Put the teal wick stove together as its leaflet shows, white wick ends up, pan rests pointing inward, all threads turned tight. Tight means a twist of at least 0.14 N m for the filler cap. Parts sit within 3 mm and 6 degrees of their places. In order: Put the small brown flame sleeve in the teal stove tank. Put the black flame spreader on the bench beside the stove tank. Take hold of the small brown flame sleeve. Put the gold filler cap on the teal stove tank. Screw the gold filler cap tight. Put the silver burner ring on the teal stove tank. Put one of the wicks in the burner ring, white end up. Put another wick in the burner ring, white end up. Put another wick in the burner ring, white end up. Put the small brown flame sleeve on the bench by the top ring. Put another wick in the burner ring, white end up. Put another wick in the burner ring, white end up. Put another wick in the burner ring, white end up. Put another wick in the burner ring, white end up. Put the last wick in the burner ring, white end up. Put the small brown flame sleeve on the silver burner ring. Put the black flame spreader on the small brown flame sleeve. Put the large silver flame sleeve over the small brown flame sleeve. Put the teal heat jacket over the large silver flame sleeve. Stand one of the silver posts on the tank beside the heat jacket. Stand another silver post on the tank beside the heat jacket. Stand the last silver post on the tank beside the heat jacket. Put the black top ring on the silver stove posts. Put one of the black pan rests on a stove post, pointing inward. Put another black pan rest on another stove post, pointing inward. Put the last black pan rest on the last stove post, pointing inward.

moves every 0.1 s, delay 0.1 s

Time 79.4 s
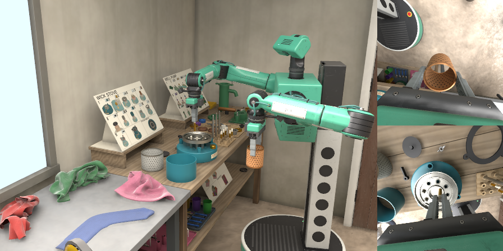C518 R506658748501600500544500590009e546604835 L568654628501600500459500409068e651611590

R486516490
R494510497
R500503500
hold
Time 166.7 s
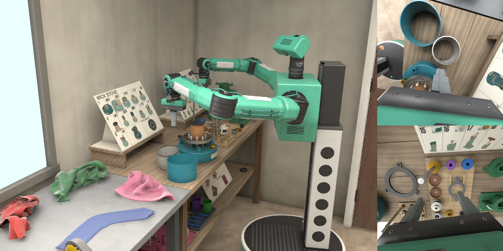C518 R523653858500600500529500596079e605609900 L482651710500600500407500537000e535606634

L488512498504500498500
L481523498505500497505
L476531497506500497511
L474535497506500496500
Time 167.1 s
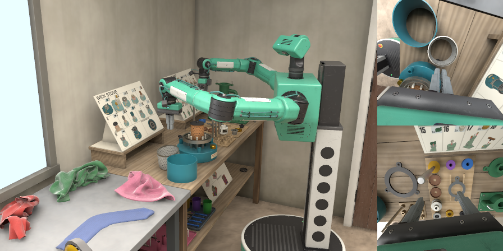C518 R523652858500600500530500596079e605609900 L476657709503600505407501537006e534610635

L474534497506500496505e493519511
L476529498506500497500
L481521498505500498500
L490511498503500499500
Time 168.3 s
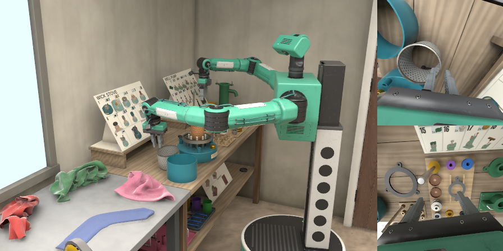C518 R523653858500600500530500596079e605608900 L462679709510598517407503537020e529623641

L503515502
L502509501
hold
hold
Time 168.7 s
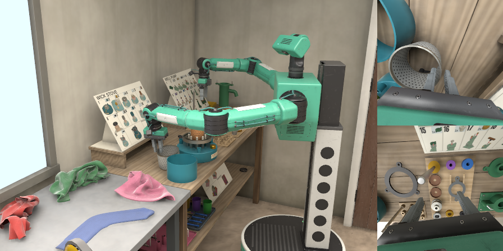C518 R523653858500600500529500596079e605608900 L463686710510598517407503537020e529626642

L501499499500500501480
hold
hold
hold
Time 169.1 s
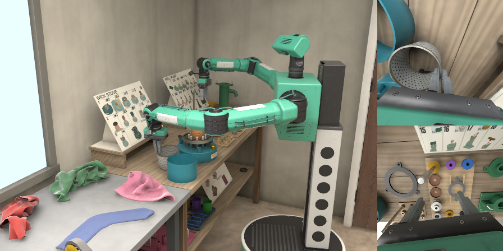C518 R523652858500600500529500596079e605608900 L463686710509598517407502537004e529626642

hold
hold
L499483497e498491502
L499465495e499484501
L503453499e500480501
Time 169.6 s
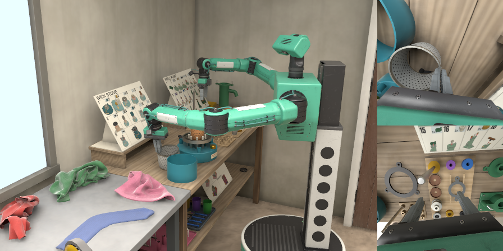C518 R523653858500600500530500596079e605609900 L462683710509598517407503537003e529625641

L508451506499500500500e499477505
L513451512498500501500e499478506
L517450518498500501500e499477508
L521453520498500501500e499477509
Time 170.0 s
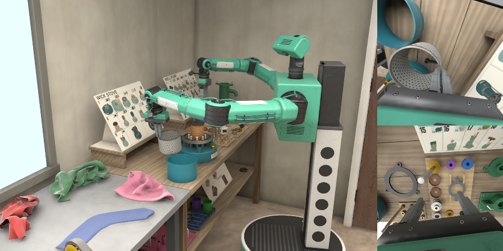C518 R523653858500600500530500596079e605609900 L465663712508598516407502537003e530615641

L523455522497500501500e498476513
L525458524497500501500
L527462527497500502500
L530468530496500502500
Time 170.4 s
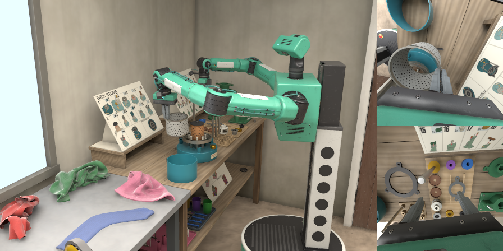C518 R523652858500600500529500596079e605609900 L474643722506599512407502537003e530604645

L533475533496500502500
L533486533496500502500e497485521
L532499532496500502500e496489521
L530514529496500502500e495498518
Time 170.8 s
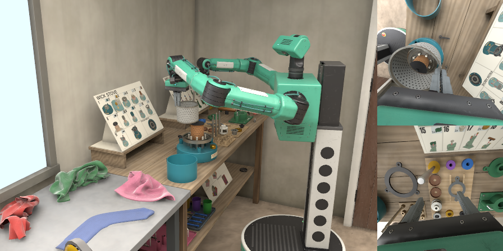C518 R523653858500600500529500596079e605609900 L488633736502600505407500536003e529596653

L526525524497500502500e493506517
L517532515e494512510
L509535507499501500500e494515507
L504537502e495518502
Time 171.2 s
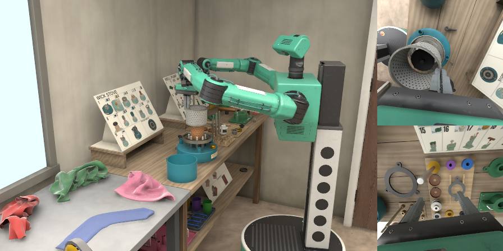C518 R523653858500600500529500596079e605609900 L498643748499600500407499536003e527597659

L501535499e496518499
L501522498
hold
hold
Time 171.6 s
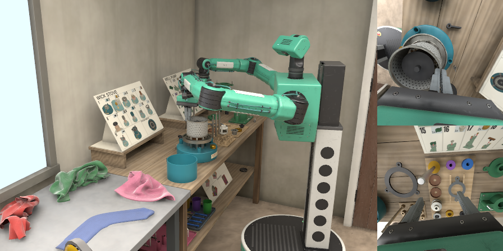C518 R523653858500600500529500596079e605609900 L499657748500600500407500537003e525604659

hold
hold
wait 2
L500499498
hold
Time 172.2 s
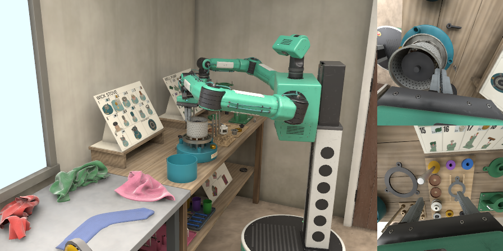C518 R523653858500600500530500596079e605609900 L499657748500600500407500537003e525604659

hold
hold
L500501499500499499500
L499502499500499498500
L500505499500500498500
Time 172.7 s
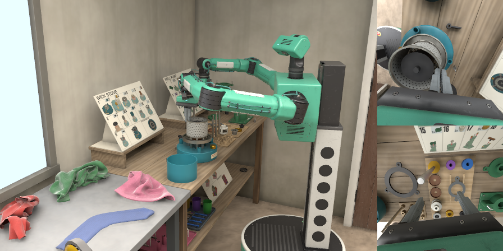C518 R523653858500600500529500596079e605609900 L498657748500600500407500536003e525604659

L501506499
L501507499
L501507499
L501505499
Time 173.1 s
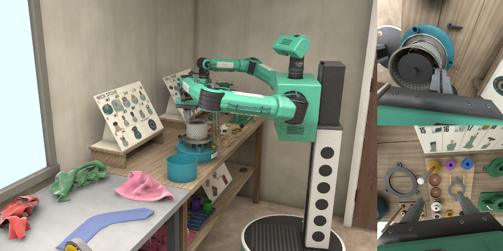C518 R523653858500600500529500596079e605609900 L498660748502600500407502536003e525606659

hold
hold
L501500499500500500510
L501500499500500500507
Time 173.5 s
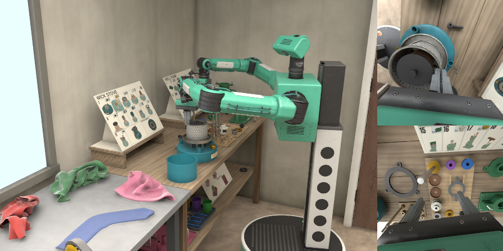C518 R523653858500600500529500596079e605609900 L498661748502600500407502536003e525607659

hold
hold
L501497499
L501488498
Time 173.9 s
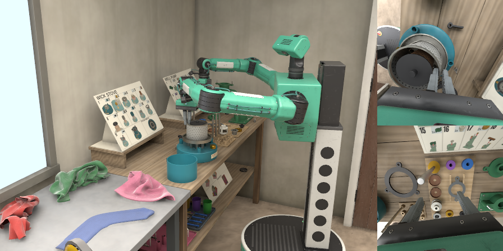C518 R523653858500600500530500596079e605609900 L498662748502600500407502536010e524607659

L501478495
L503477486
L505483474500500500503e508492479
L506490461e512496466
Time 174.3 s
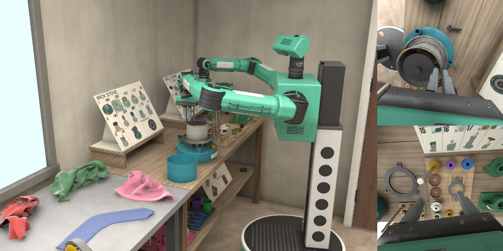C518 R523653858500600500529500596079e605609900 L499655746502600500407502536010e526604657

L507495451e516501457
L507500448e519505454
L508505448500500500500e521509455
L508510449e523511456
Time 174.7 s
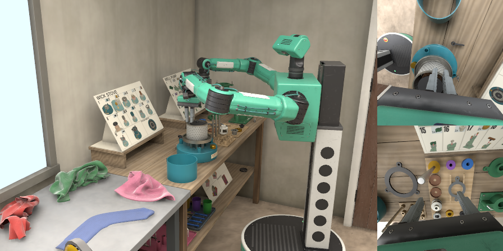C518 R523652858500600500529500596079e605609900 L501652726501600500407501536013e533603639

L507513450500500500504e524514459
L507516451e526514461
L507519452500500500500e528514463
L507522454e528514467
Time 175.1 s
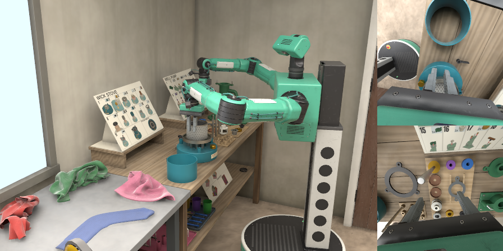C518 R523653858500600500530500596079e605609900 L504658704501600501407501536017e544609621

L507524455500500500500
L507528456
L506529459500500500503
L505528465
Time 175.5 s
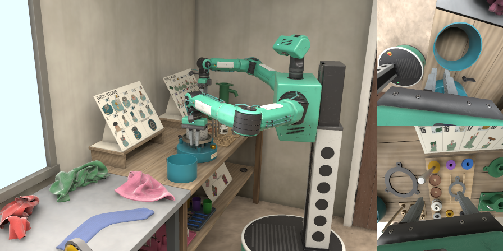C518 R523652858500600500530500596079e605609900 L507669685500600501407500536017e558616606

L505524473
L503513485
L502504495
L501499500
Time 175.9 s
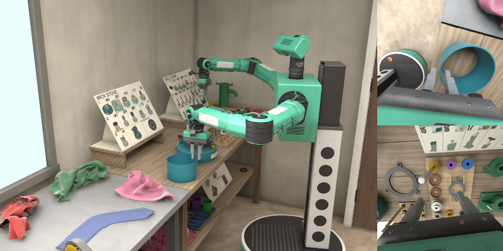C518 R523652857500600500530500596079e605609900 L509679673501600501407500536020e566620600

hold
hold
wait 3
L501499501
hold
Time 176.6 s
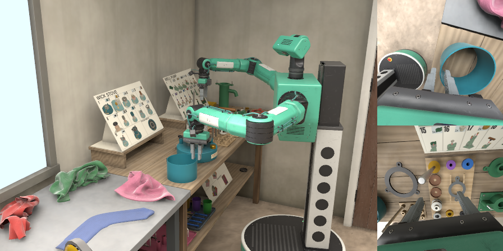C518 R523652858500600500529500596079e605609900 L509679673501600501407500536020e567620600

hold
hold
L500506500
L499513500500500501500
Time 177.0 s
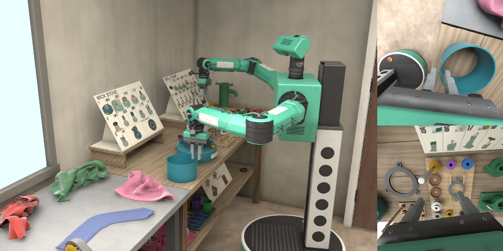C518 R523652858500600500529500596079e605609900 L509680673500600501407500536020e566620600

L499517499
L501516500e498501501
L501510500
hold
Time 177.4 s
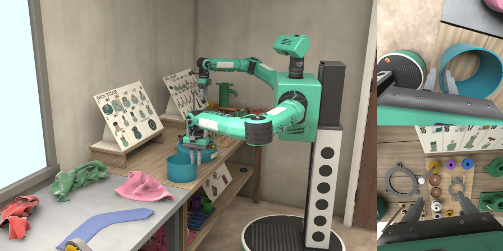C518 R523652858500600500529500596079e605609900 L508687673500600501407500536020e566622600

hold
L501499500500500500480
hold
hold
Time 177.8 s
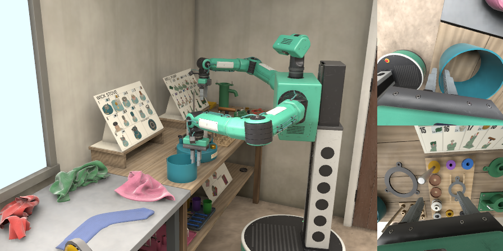C518 R523652858500600500529500596079e605608900 L508687673500600501407500536006e566622600

hold
hold
hold
L502483503
L503467506
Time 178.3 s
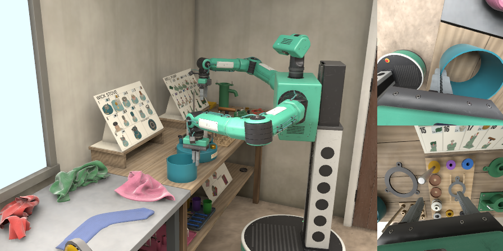C518 R523652858500600500530500596079e605608900 L508687673500600501407500536003e566622600

L504456512
L506451518
L507451523e486481512
L508453525
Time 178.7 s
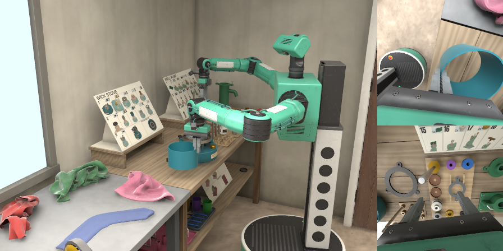C518 R523652858500600500529500596079e605608900 L510670678500600501407500536003e564617602

L509454527
L510455529
L511458531
L511460534e480476524
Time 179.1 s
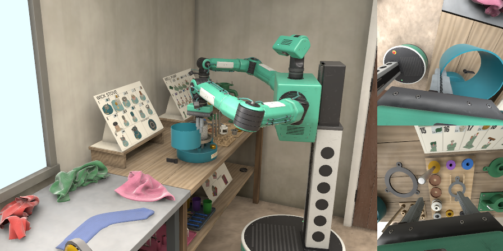C518 R523652858500600500530500596079e605609900 L513650690500600500407500536003e557609608

L512464538
L513468540
L514475544
L515483547e479479537
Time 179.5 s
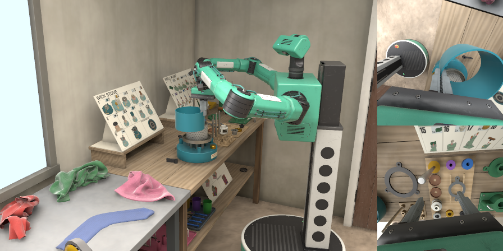C518 R523653858500600500529500596079e605609900 L518635706500600500407500536003e547599620

L515496547
L515508544500500501500
L513521539
L511529533
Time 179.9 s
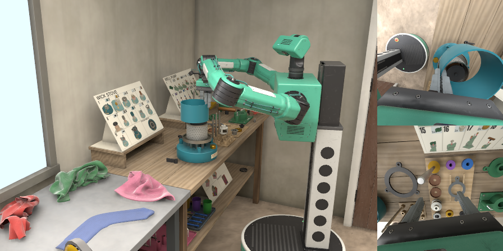C518 R523653858500600500530500596079e605609900 L524632727500600500407500536003e538592636

L507533520e488510517
L504534508e493513506
L502536501e494517501
L501534499e495517500
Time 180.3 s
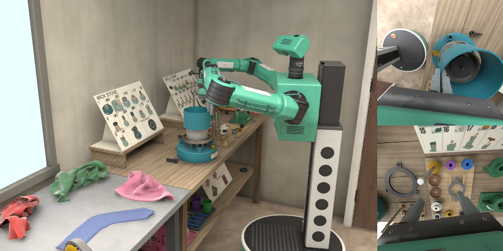C518 R523653858500600500529500596079e605609900 L527647737500600500407500536003e532596644

L501521499
L501506499
hold
hold
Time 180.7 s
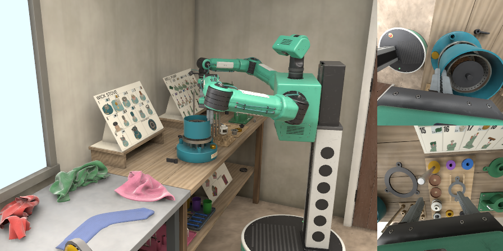C518 R523653858500600500530500596079e605609900 L527657737500600500407500536003e531600644

hold
hold
L500499498
hold
hold
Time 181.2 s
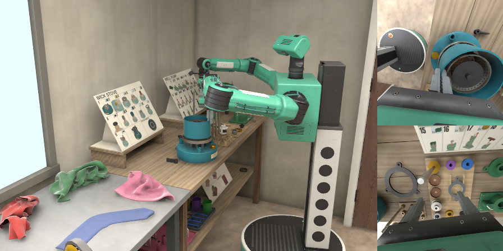C518 R523653858500600500530500596079e605609900 L527657737500600500407500536003e531601644

hold
L501500499
L501502499
L501505499
L501507499
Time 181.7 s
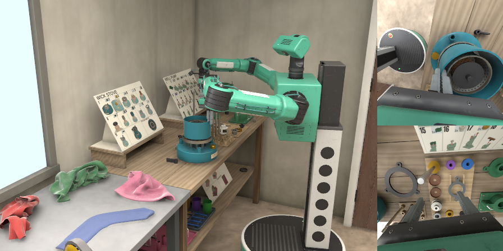C518 R523653858500600500529500596079e605609900 L527658737500600500407500536003e531601644

L501508499
L501507499
L501504499
hold
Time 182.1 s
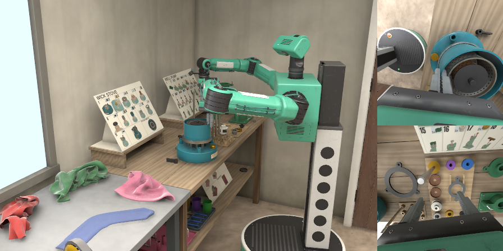C518 R523653858500600500529500596079e605609900 L527661737500600500407500536003e531603644

hold
L501500499500500500510
L501500499500500500506
hold
hold
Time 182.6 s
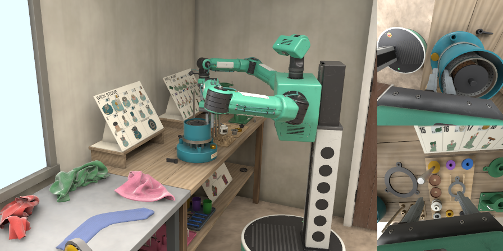C518 R523653858500600500529500596079e605609900 L527661737500600500407500536008e531603644

L500492499
L500479499
L502473503
L503477509
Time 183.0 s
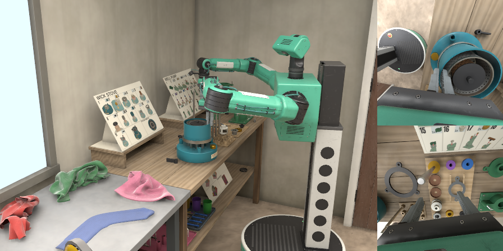C518 R523653858500600500530500596079e605609900 L527657737500600500407500536008e531602644

L504486521500500500504e494488523
L505493535
L507497545500500500504
L509501549
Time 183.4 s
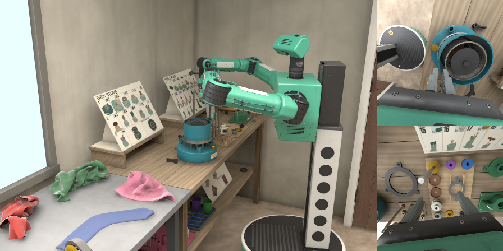C518 R523652858500600500530500596079e605609900 L528650746500600500407500536012e529596653

L509504550500500501503e491497552
L508506549e494498551
L508507548501500500503e496502550
L508509549501500500500e498504550
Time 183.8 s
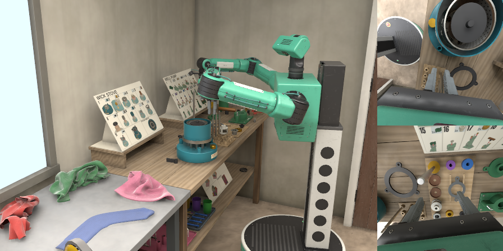C518 R523653858500600500529500596079e605609900 L531652768500600499407500536017e524595676

L507509545
L507509539
L505507527
L502503511
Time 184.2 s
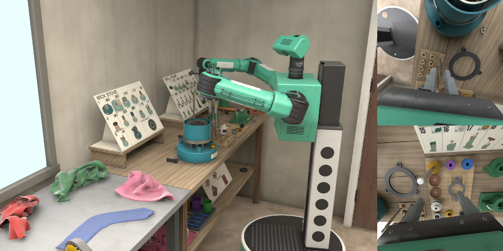C518 R523653858500600500529500596079e605609900 L534656788500600499407500536020e524597696

hold
hold
hold
L501506499501500500500
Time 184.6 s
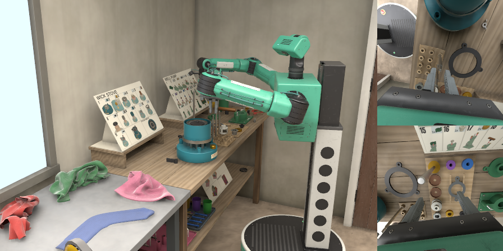C518 R523652858500600500529500596079e605609900 L534657791500600500407500536020e524598699

L500514499
L500519499
L500518499e498509502
L501511499e499504501
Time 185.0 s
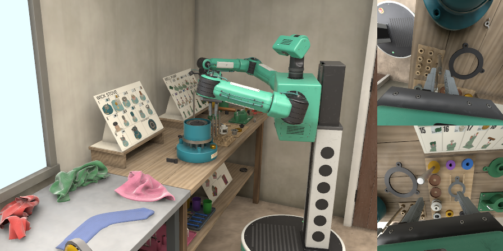C518 R523653858500600500530500596079e605609900 L534663792500600501407500536020e524601699

hold
hold
L501499499500500500480
hold
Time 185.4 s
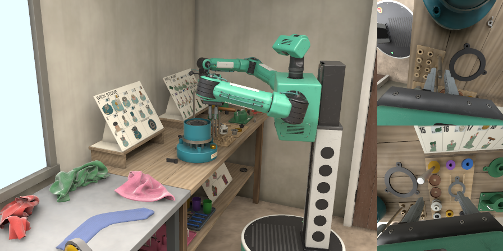C518 R523653858500600500529500596079e605609900 L534666792500600501407500536020e523602699

hold
hold
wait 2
L501484498
L501467496
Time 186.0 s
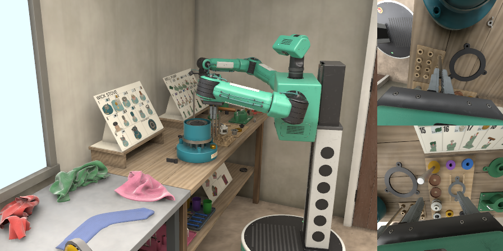C518 R523653858500600500530500596079e605609900 L534666792500600501407500536007e523602699

L502457488
L502455479e504478481
L501455471e505477474
L501455467e505479470
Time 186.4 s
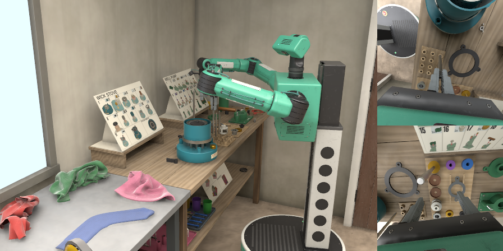C518 R523653858500600500529500596079e605609900 L535649787500600501407500536007e525594694

L500457464e505483468
L499459462e506485466
L496462460e508487465
L494464458e508490464
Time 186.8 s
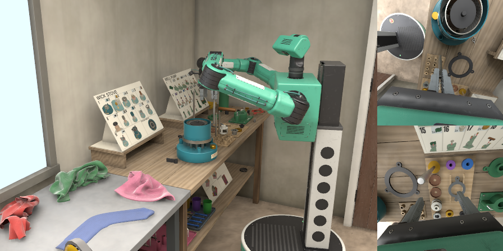C518 R523653858500600500529500596079e605609900 L534631772500600501407499536007e528585679

L492467455e509493462
L489470453499500499500e510495461
L485476452e511498461
L481483451e516494459
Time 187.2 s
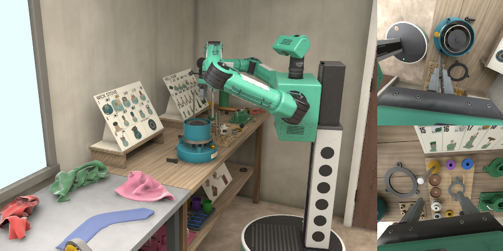C518 R523653858500600500529500596079e605609900 L531617753500600501407500537007e532581662

L478493450e516499459
L476501451e512509461
L474513456
L476522462
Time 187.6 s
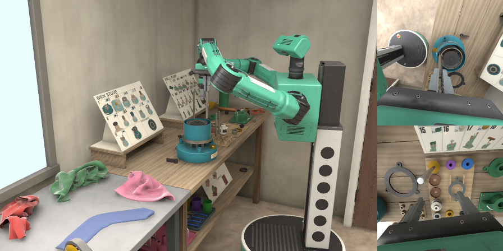C518 R523652858500600500530500596079e605609900 L521613732501600501407500537007e539582644

L483527474
L491529486
L497537495e498516493
L500546499e497518494
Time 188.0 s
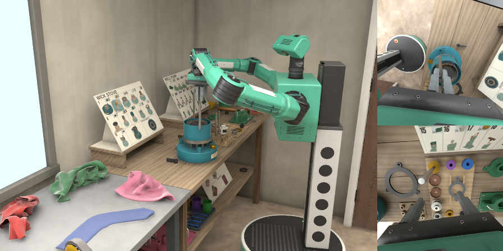C518 R523653858500600500529500596079e605609900 L513625720501600500407501536007e540591634

L501547499
L501540499
L501522499
L501506499
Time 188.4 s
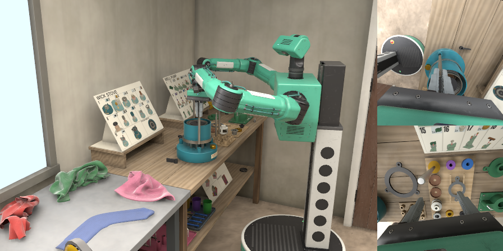C518 R523653858500600500530500596079e605609900 L513644720501600500407501536007e539599631

L502499500
hold
hold
hold
